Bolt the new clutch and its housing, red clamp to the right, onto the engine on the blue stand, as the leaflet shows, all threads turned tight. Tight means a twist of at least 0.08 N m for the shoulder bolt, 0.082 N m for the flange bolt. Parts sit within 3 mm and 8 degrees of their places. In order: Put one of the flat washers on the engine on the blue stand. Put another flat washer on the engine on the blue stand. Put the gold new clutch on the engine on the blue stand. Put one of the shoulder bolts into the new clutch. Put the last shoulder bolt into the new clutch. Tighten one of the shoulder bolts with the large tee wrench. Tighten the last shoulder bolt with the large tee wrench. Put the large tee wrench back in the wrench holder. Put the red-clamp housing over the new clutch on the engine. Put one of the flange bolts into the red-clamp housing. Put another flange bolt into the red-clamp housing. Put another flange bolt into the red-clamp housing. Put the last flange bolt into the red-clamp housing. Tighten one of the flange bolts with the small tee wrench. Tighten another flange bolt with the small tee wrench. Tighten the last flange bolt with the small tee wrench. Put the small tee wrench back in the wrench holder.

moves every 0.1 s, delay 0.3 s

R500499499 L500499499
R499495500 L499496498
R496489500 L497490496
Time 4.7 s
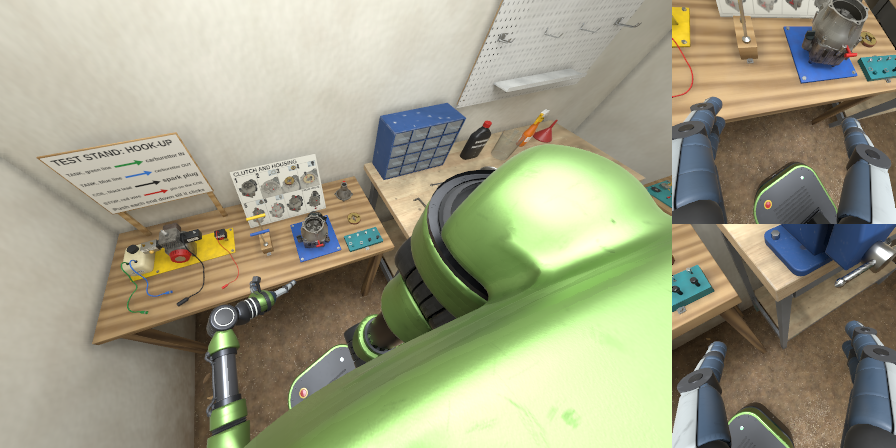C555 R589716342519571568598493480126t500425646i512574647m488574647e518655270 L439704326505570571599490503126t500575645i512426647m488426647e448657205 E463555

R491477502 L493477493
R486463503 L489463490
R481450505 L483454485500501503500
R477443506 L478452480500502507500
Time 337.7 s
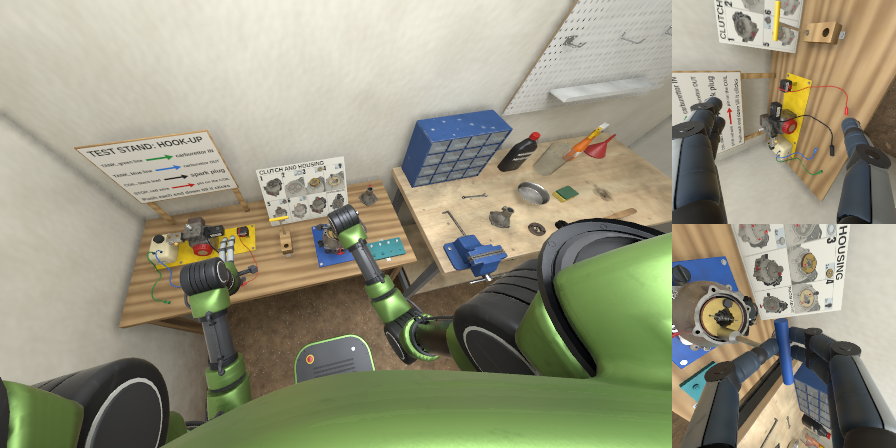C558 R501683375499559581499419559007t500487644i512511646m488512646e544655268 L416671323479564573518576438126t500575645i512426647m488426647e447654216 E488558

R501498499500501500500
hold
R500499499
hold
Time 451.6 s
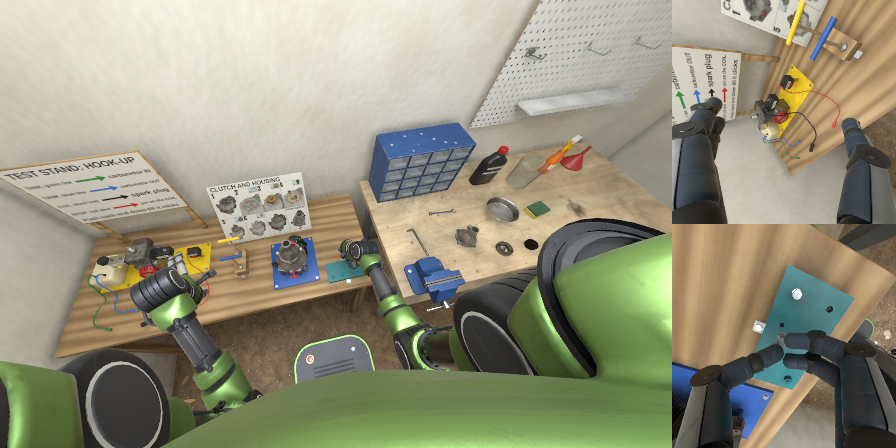C558 R511737350500600500567500426000t500491630i512509632m488506630e549656259 L383671310453565560539576449126t500575645i512426647m488426647e451655222 E488558

R448455485500486501500
R446454485500485501500
R446453485500485501500
R445453485500485501500
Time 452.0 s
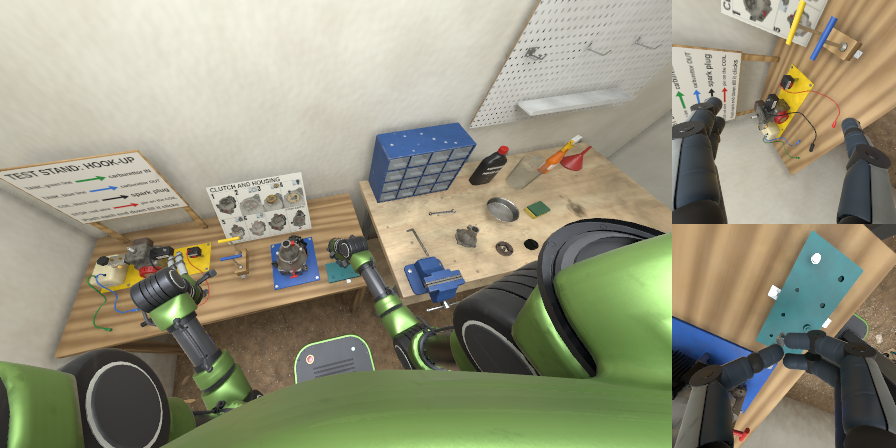C558 R496724346500600501577500436000t500491630i512509632m488506630e549656259 L383671310453565560539576449126t500575645i512426647m488426647e451655223 E488558

R445454484499485501500
R444461484499485501500
R443471483499485500500
R443488484500486500500
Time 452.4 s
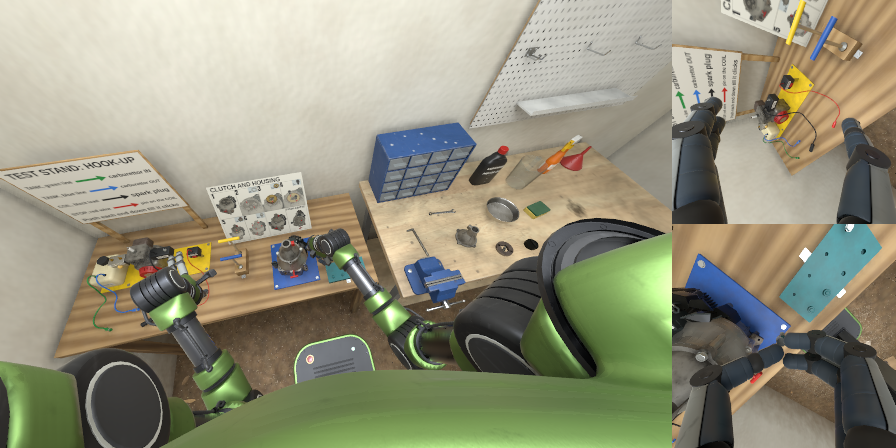C558 R480711342500600501586501448000t500491630i512509632m488506630e547656262 L383671310453565560539576449126t500575645i512426647m488426647e451655223 E488558

R446503486500488501500
R458513493500491501500
R472517500500494501500
R486516505
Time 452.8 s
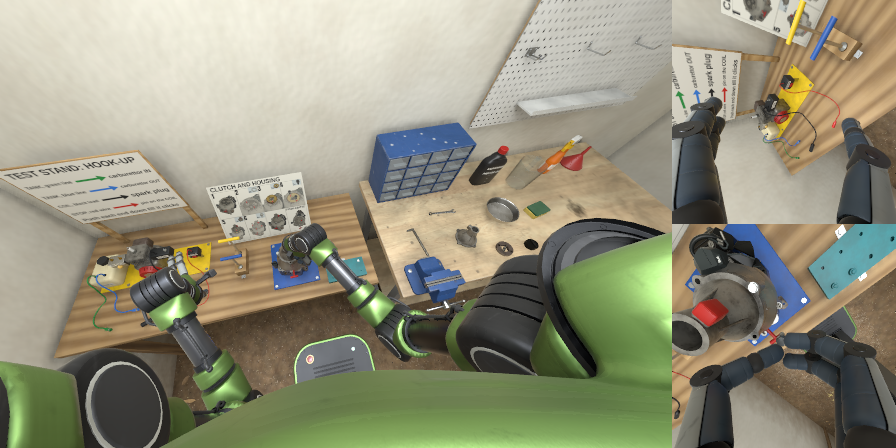C558 R460702337500600501593500464000t500491630i512509632m488506630e539655269 L383671310453565560539576449126t500575645i512426647m488426647e451655222 E488558

R495513506
hold
hold
hold
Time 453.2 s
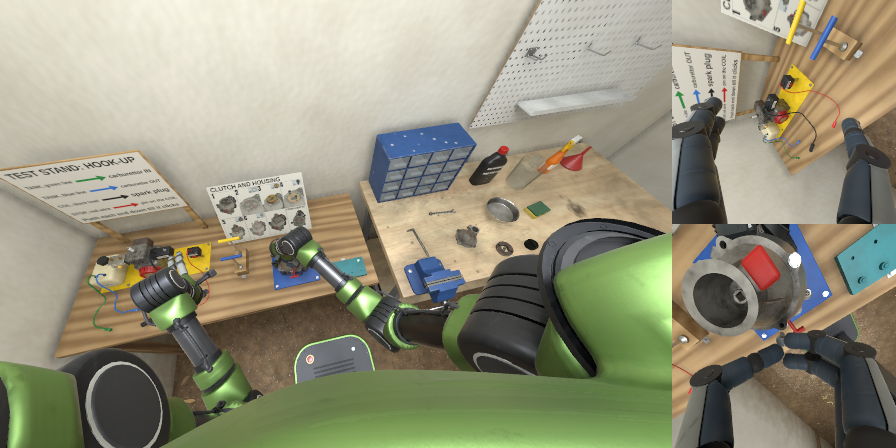C558 R451708337500600501596500470000t500491630i512509632m488506630e533653273 L383671310453565560539576449126t500575645i512426647m488426647e451655222 E488558

hold
R502502499502500502500
R504503499503500504500
R504504498
R503503499
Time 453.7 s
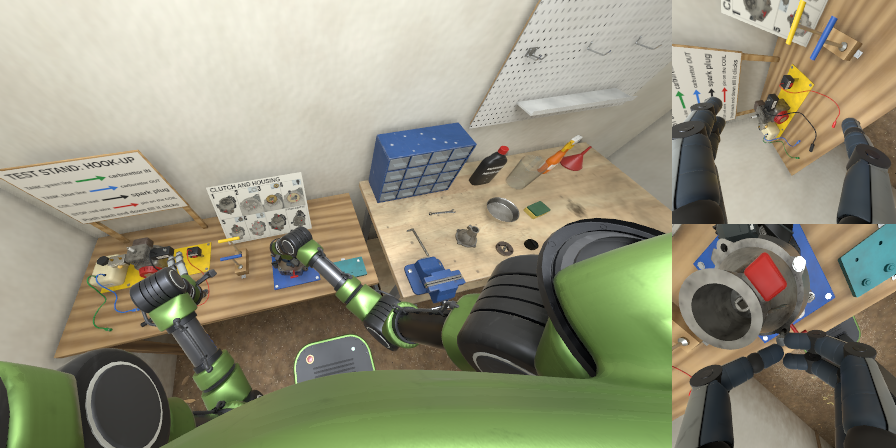C558 R451709338499600501596501470000t500491630i512509632m488506630e532653274 L383671310453565560539576449126t500575645i512426647m488426647e451655222 E488558

R502503499501500501500
R501503499
R500503499
hold
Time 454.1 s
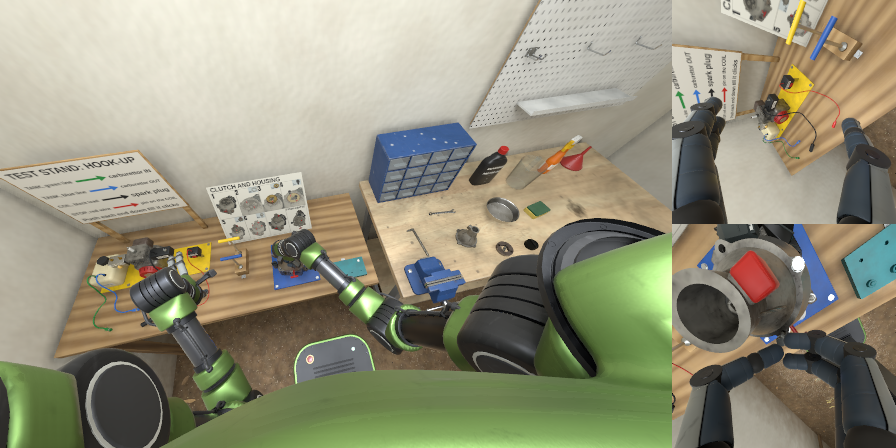C558 R451710337496600503595505471000t500491630i512509632m488506630e534654272 L383671310453565560539576449126t500575645i512426647m488426647e451655222 E488558

hold
hold
R501499499500500498500
R500499499500500496500
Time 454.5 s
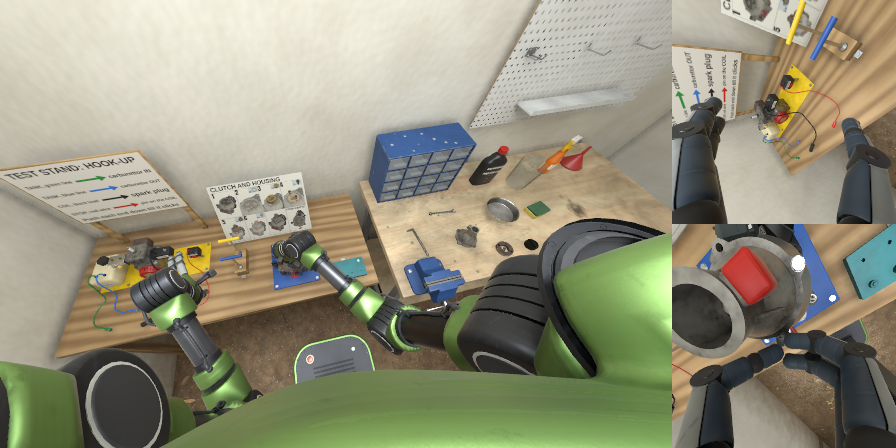C558 R451712337496600504595505470000t500491630i512508631m488506630e534654272 L383671310453565560539576449126t500575645i512426647m488426647e451655222 E488558

R500501499
R500502499
R501503500
R501502500
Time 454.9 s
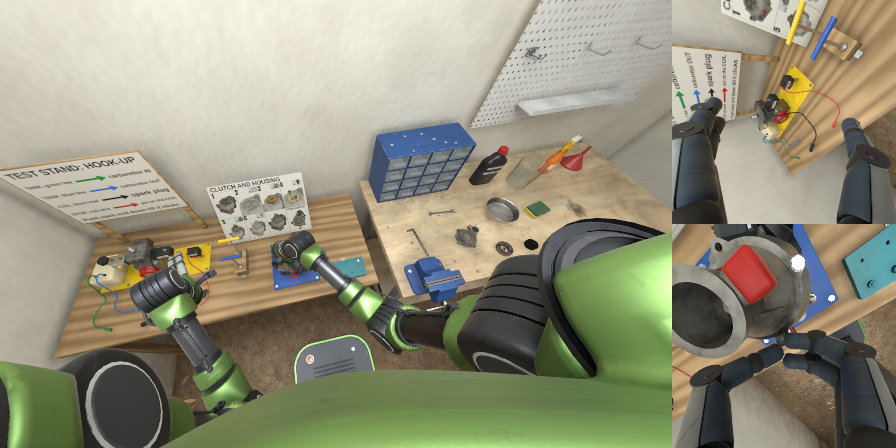C558 R451712337497600504595504470000t500491630i512508631m488506630e534653272 L383671310453565560539576449126t500575645i512426647m488426647e451655222 E488558

R501502500
hold
hold
hold
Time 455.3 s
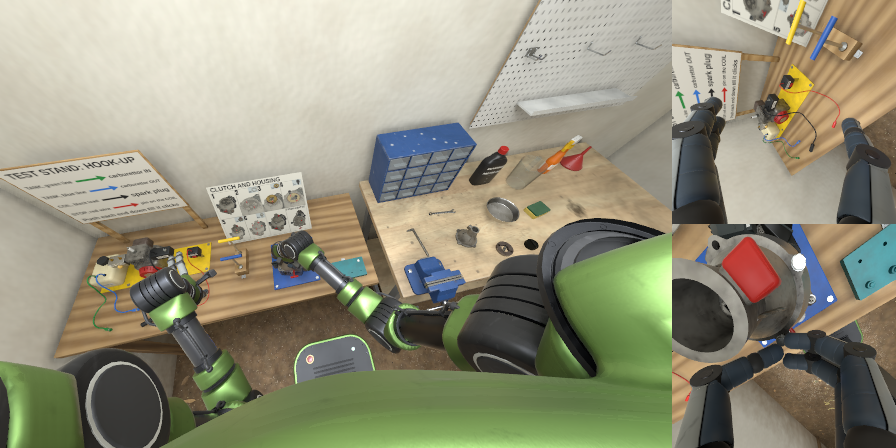C558 R451713337499600504596502471000t500491630i512508631m488506630e533653273 L383671310453565560539576449126t500575645i512426647m488426647e451655222 E488558

Rt500502499i500497498
Rt500501500i500499500
Rt500499500i500501500m500501500
Rt500497500i500502500m500503500
Rt500496500i500504500m500504500
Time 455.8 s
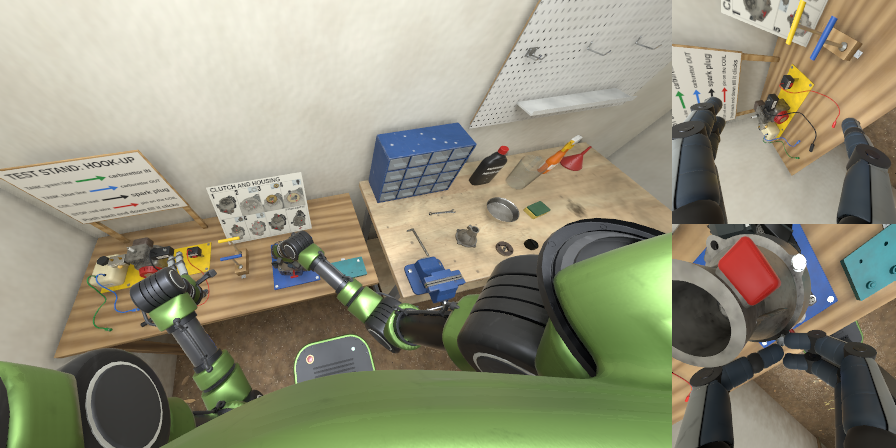C558 R451713338499600504596502470000t500491630i512509632m488506630e533653273 L383671310453565560539576449126t500575645i512426647m488426647e451655222 E488558

Rt500494500i500506500m500508500
Ri500505499
Ri500503499
Ri500501499
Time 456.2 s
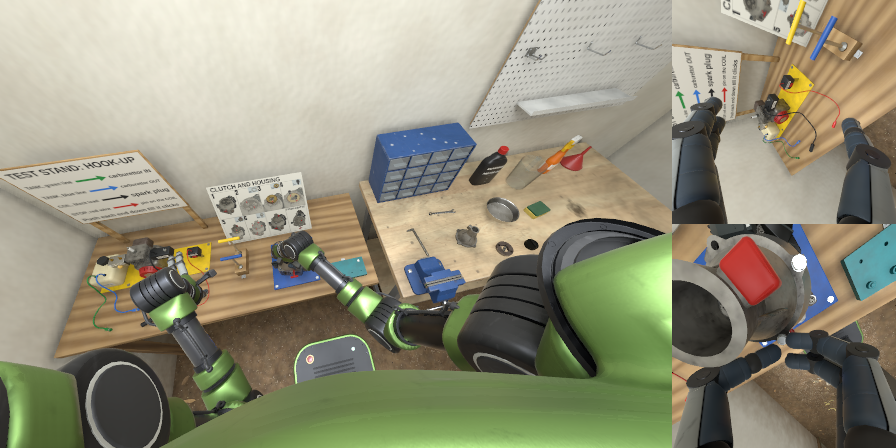C558 R451713338499600504596502470007t500487630i512512632m488509630e533653273 L383671310453565560539576449126t500575645i512426647m488426647e451655222 E488558

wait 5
R501497499
R501494498
R501488496
R502483494
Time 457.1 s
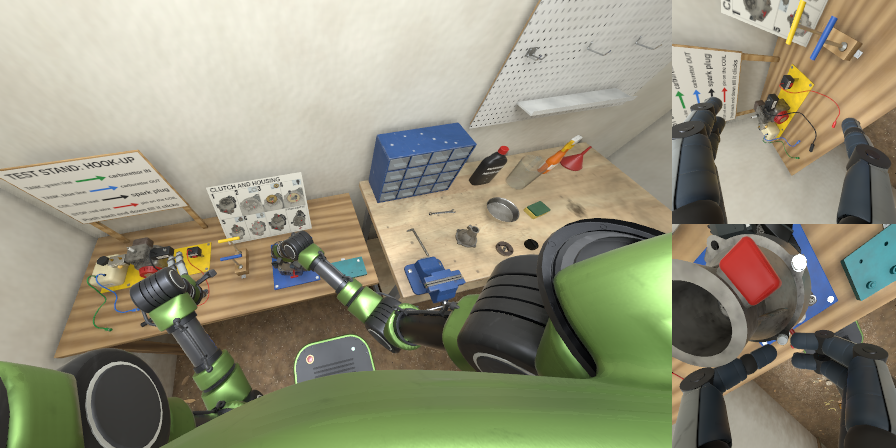C558 R451713338499600504596502471013t500484630i512515630m488514630e533653273 L383671310453565560539576449126t500575645i512426647m488426647e451655222 E488558

R502482494
R502485494
R502491496
hold
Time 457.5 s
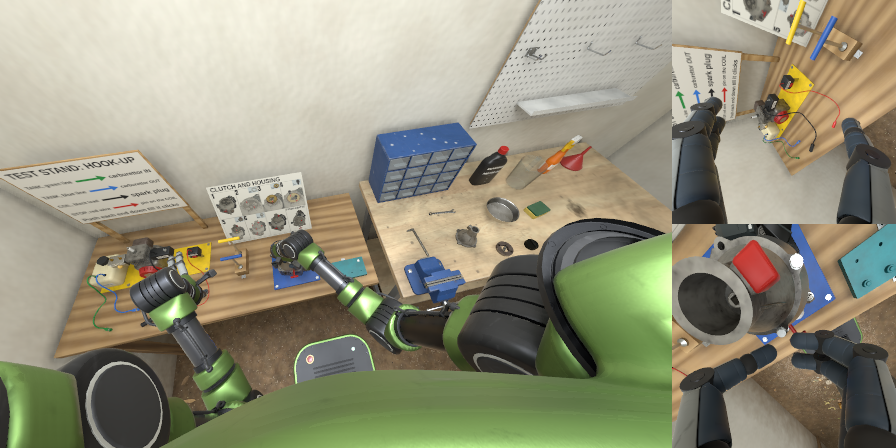C558 R451708336499600504596502470013t500484630i512515630m488514630e534654272 L383671310453565560539576449126t500575645i512426647m488426647e451655222 E488558

hold
hold
B500503500
B500510500
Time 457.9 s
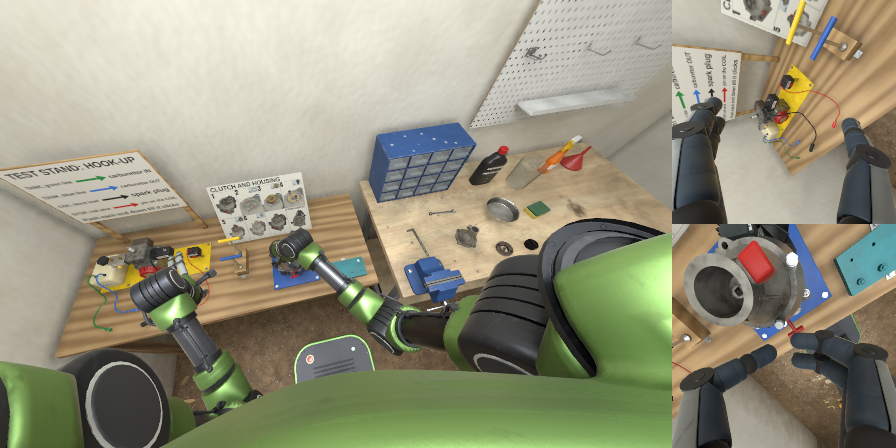C558 R451706336499600504596502471013t500484630i512515630m488514630e534654271 L383671310453565560539576449126t500575645i512426647m488426647e451655222 E488558

B499521500
B498533500
B498543500
B498550500
B498555500
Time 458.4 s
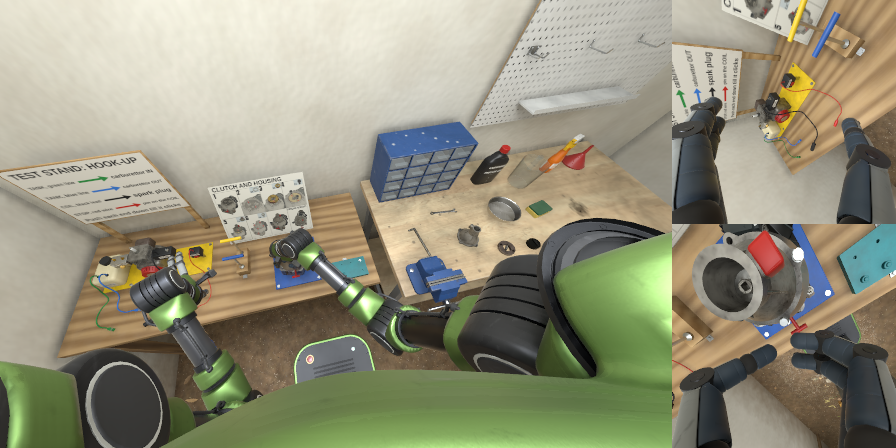C558 R450706335498600504596503471013t500484630i512515630m488514630e532654271 L382670310453564560539576449126t500575645i512426647m488426647e449655222 E488558

B497558500
B497559500
B498557500
B498553500
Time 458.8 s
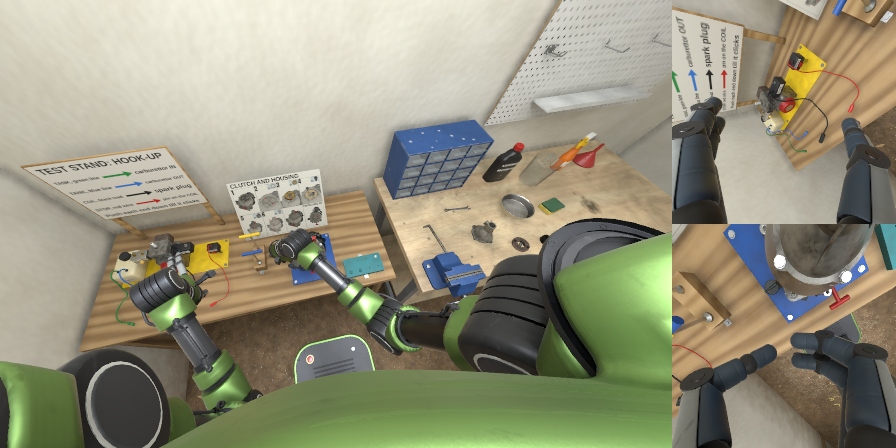C558 R451706336499600504596502471013t500484630i512515630m488514630e534654272 L383671310453565560539576449126t500575645i512426647m488426647e451655223 E488558

B498547500
B498539500
B499529500
B499518500
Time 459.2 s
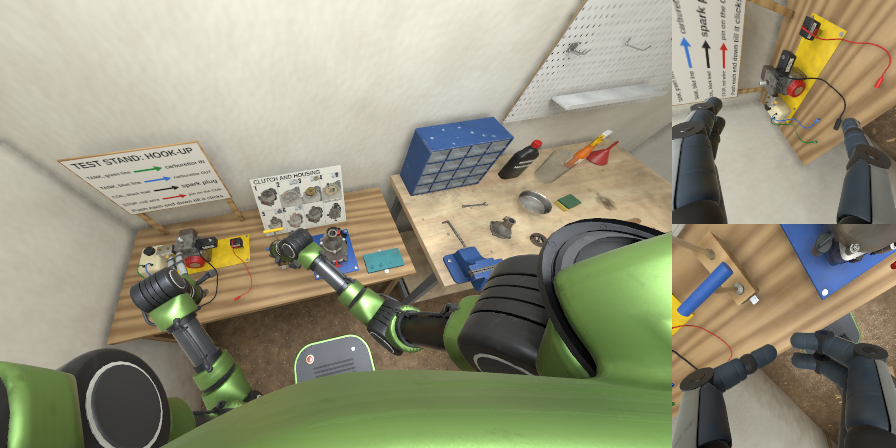C558 R452706336499600504596502471013t500484630i512515630m488514630e533654271 L384671310453565560540576449126t500575645i512426647m488426647e450655222 E488558

hold
hold
hold
hold
